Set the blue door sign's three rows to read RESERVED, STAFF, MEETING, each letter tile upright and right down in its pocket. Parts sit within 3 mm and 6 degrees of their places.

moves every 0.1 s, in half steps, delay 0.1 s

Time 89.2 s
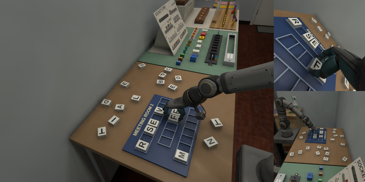C541 R528633360502600502410501544034t512515604i518562605m503562605e603544307

hold
Rt502521495i499487497m501493498
Rt501507499i499496499m500498499
R500506502t500499500i500501500m500501500
R500502502t500499500i500501500m499501500
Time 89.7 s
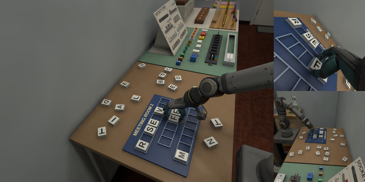C541 R528634360500600502410500544035t513515604i518562605m504563605e602545308

R500498502t500499500i500502500m500502500
Rt500498500i500502500m500503500
Rt500495500i500505500m500505500
Rt500496500m500503501
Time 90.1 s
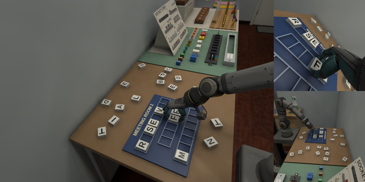C541 R528634360501600501410500544040t513513604i518565605m503565605e602545308

Rt500498500i500502501
hold
R500498500t500501500
R500486500
R498474500t500502500m500499500
